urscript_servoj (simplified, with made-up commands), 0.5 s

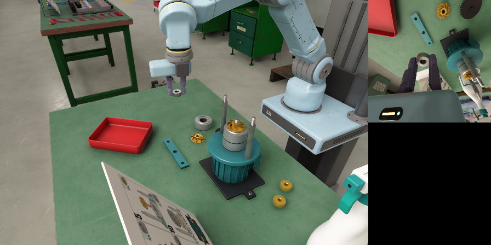R joints -4 37 3 66 -29 93 -96, 655 64 1036, -1 0 -100, -97 24 1, 23. Torso joints 452. Camera 901 626 1364, -33 -74 -58, -90 43 -2
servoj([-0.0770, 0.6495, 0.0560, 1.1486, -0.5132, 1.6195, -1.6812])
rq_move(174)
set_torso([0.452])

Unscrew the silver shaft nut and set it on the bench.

servoj([-0.1510, 0.6869, -0.1629, 1.4131, -0.2209, 1.2466, -0.7495])
rq_move(255)
